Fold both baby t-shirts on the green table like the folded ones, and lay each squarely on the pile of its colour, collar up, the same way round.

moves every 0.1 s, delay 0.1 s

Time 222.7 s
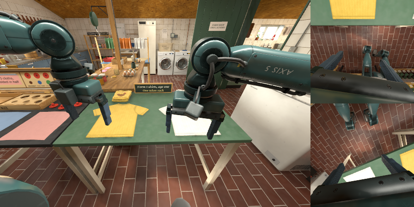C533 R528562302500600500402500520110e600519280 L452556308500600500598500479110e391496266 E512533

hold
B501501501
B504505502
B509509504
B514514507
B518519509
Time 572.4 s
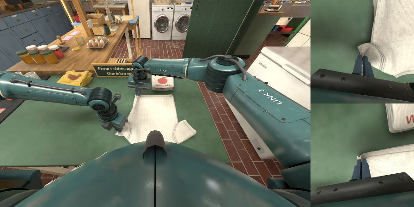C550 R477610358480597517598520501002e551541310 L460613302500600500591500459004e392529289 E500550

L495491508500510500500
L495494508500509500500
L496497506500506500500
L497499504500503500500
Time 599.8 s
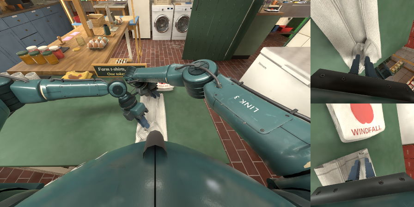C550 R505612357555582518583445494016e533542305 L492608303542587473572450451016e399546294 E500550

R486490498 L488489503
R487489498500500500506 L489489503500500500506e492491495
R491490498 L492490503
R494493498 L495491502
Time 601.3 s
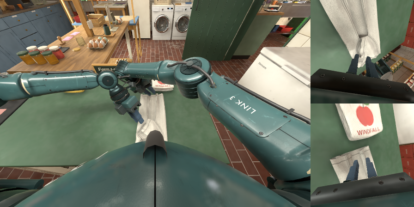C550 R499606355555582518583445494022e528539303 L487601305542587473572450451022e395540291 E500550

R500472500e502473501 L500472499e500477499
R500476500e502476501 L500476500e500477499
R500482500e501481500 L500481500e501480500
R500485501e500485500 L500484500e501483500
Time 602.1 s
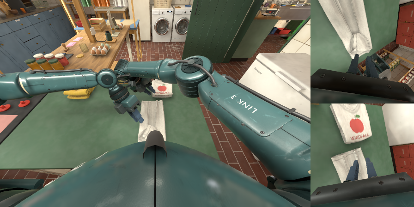C550 R499606356555582517583445494022e528540303 L487601305542587473572450451022e395541291 E500550

hold
L500499501
hold
R503499498499498501500 L500500500501501500500
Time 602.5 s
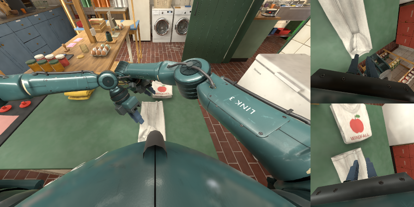C550 R499606356555582517583445494022e528540303 L487601305542587473572450451022e395541291 E500550

R509499495498495503500 L499500499502502500500
R518498492496492505500 L498501498504504500500
R524498488494489506500 L498502497506505500500
R526498485493488507500 L497503497507506501500
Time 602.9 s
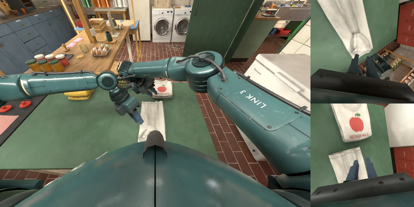C550 R505605353549585519586449504022e543534309 L486601305541588475569452446022e394541291 E500550

R525498483492487507500 L497503497507506501500
R523498482492487507500 L497503496507506500500
R521499481492487507500 L498503496507506500500
R517499480493487507500 L498504496507506500500
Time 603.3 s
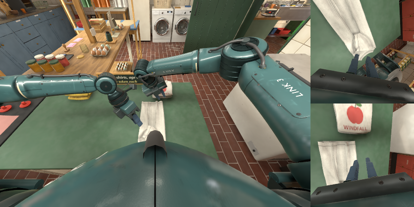C550 R515605346536591518588460526022e564530310 L485603303539590481564459436022e393541290 E500550

R514500480493486507500 L498504496507506501500
R510500479493486507500 L498504495507506501500
R506500479494486506500 L499504495506506501500
R503501478495486505500 L499504495506506501500
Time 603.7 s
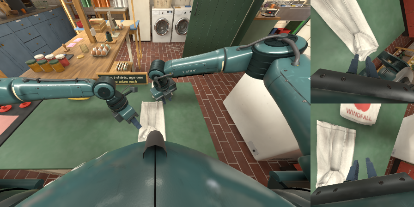C550 R520605337523596514584473547022e578529308 L484604301537592487558466426022e392541289 E500550

R502502477496485505500 L499505495506507502500
R502503475497484505500 L500505495505507502500
R502503474498484505500 L500505494505507502500
R502504473498485505500e517499494 L500505494505506502500
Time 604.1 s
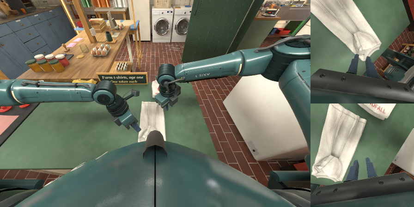C550 R521605327512598514573481566022e586529306 L484606299534594492551474418022e393541290 E500550

R501504472497485505500 L499505494505506502500
R501505473497485505500 L500505494505507502500
R501506473497484505500 L500506494506507503500
R501505475497484505500 L500506494506507503500
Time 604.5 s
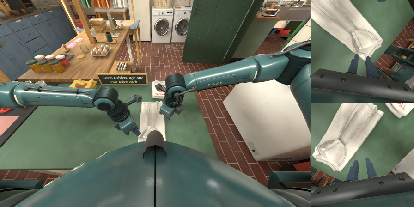C550 R522608316502599512557489582022e593531303 L484610297531595496543482412022e394542291 E500550

R501505477498485505500 L499506494505507502500
R499506475498485504500 L499507493505508502500
R497508472499484502500 L500508491506511503500
R494510470501484500500 L501510490507513504500e508501508
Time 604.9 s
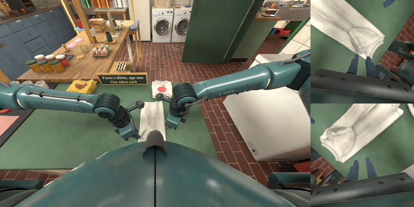C550 R521611305493599508537495593022e597533301 L484612294527596500533491406022e396543292 E500550

R491512470501484500500e486505507 L501511489507514504500e508502508
R489512472501484499500 L501510489507515503500e510502507
R489512476501484499505 L501510490507515503506e510502507
R491516479501486500500 L501513491506513503500e510507506
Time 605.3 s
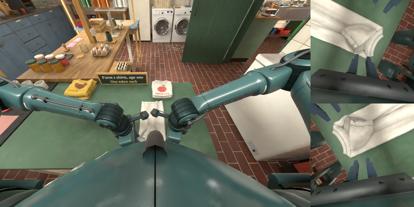C550 R517615293492599509513493599022e590535304 L484616289523597505513502401022e400543295 E500550

R493519483501490500500 L500517492505510503500
R495520487501494500500 L500518493503506502500
R497519492 L499518495
R499514496 L500513497
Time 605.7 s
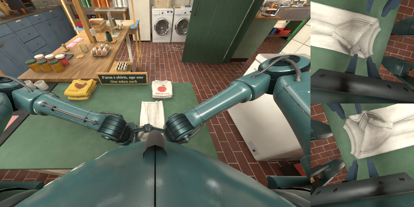C550 R515622286491599509500491600027e586542306 L484623286521597509500509400028e402548296 E500550

L500506499
R500501500 L500501500
hold
hold
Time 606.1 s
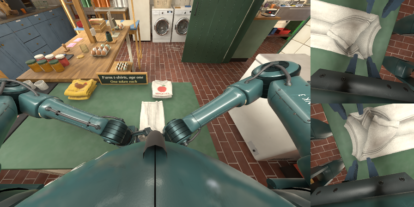C550 R514625285491599509500491600027e585543306 L484625285521597509500509400028e403549296 E500550

R499504502 L502504502
R498511504 L504511503
R497516504 L504515502
R498518503 L502515502
R499514502 L501511501
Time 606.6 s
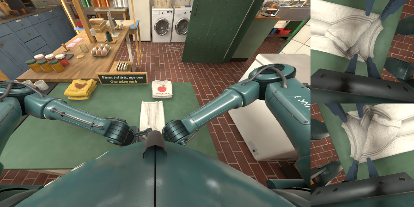C550 R513630286491599509500491600027e584547306 L486630286521597509500509400028e404553296 E500550

hold
L500501499
hold
hold
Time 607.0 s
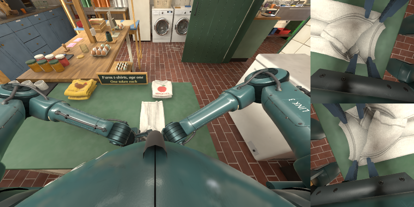C550 R513633287491599509500491600027e584548306 L486632286521597509500509400028e405554296 E500550

hold
R500501500 L500501501
R499504501 L500504501
R499505501 L501505501
R500504500 L501504500
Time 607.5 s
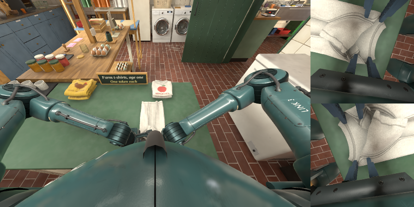C550 R513634287491599509500491600027e584549306 L486633287521597509500509400028e405554296 E500550

R500503500 L501503500
R500503500
L500502500
R500503500
hold
R500502500
L500503501
R500502501
R500502502500500500490 L500502502500500500490
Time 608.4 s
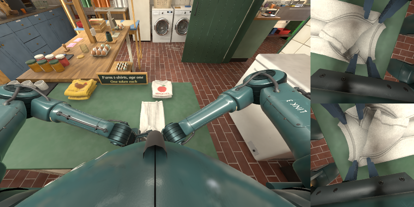C550 R513634287491599509500491600027e584549306 L486633287521597508500509400028e405554297 E500550

hold
R500502502500500500490 L500502503500500500490
R500502502500500500495 L500502502500500500494
R500502502500500500492 L500502502500500500491
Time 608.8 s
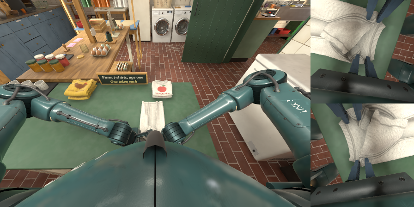C550 R513635288491599509500491600013e584549306 L486633287521597508500509400013e405554297 E500550

R500502502500500500495
R500502502500500500497 L499502502500500500497
L499503502
R500503502 L499503502
